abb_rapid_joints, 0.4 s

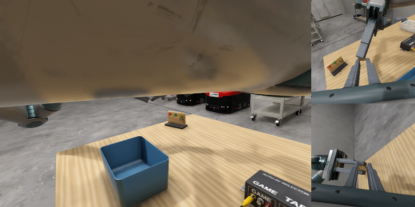R joints 84 13 -82 53 -36 74 -9, 691 110 218, -33 84 -44, 45 -27 -85, 25. L joints 47 41 -39 126 -135 67 -156, 671 123 206, 71 -51 -48, -61 -79 -5, 19. Torso joints 655. Base. Camera 303 -338 306, 66 72 -21, 73 -68 -7
T_ROB_R: MoveAbsJ [83.9,12.5,-82.2,53.4,-36.2,73.8,-8.9], vmax, fine, tool0;
T_ROB_R: g_MoveTo 25.3;
T_ROB_L: MoveAbsJ [47.4,41.1,-39.0,125.9,-135.0,67.2,-156.2], vmax, fine, tool0;
T_ROB_L: g_MoveTo 19.2;
Set_torso [654.9];
Set_base [0.0,0.0,0.0];

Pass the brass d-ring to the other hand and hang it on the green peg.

T_ROB_R: MoveAbsJ [83.9,12.6,-82.2,53.5,-36.2,73.7,-8.8], vmax, fine, tool0;
T_ROB_R: g_MoveTo 36.3;
T_ROB_L: MoveAbsJ [47.3,41.1,-39.0,125.9,-135.1,67.1,-156.1], vmax, fine, tool0;
T_ROB_L: g_MoveTo 16.7;
Set_base [0.1,0.0,0.0];
